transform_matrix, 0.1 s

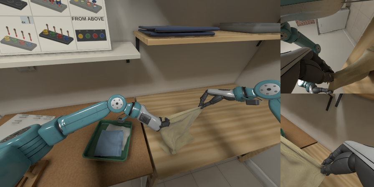R 431 -406 238, 4 37 -93, 95 27 15, 0, tips 15 45 125, 22 52 126, 2 46 125. L 392 -175 233, 30 -79 -54, 91 41 -8, 0, tips 13 -42 125, 21 -50 126, 3 -50 125. Base. Head -12 38. Camera 161 -18 592, 77 -16 -62, -21 -98 0
right matrix: -0.307 0.951 0.040 0.431 0.889 0.271 0.368 -0.406 0.339 0.148 -0.929 0.238; gripper: 0.000; thumb: 0.015 0.045 0.125; index: 0.022 0.052 0.126; middle: 0.002 0.046 0.125
left matrix: -0.280 0.910 0.304 0.392 0.465 0.406 -0.786 -0.175 -0.839 -0.079 -0.538 0.233; gripper: 0.000; thumb: 0.013 -0.042 0.125; index: 0.021 -0.050 0.126; middle: 0.003 -0.050 0.125
base: 0.000 0.000 0.000
head: -0.209 0.664

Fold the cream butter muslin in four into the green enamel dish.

right matrix: -0.306 0.951 0.034 0.452 0.890 0.273 0.365 -0.405 0.338 0.142 -0.930 0.229; thumb: 0.019 0.078 0.109; index: 0.018 0.028 0.114; middle: 0.005 0.038 0.120
left matrix: -0.273 0.911 0.309 0.411 0.464 0.406 -0.787 -0.171 -0.843 -0.072 -0.534 0.223; thumb: 0.019 -0.076 0.109; index: 0.019 -0.028 0.115; middle: 0.005 -0.040 0.119
head: -0.212 0.664
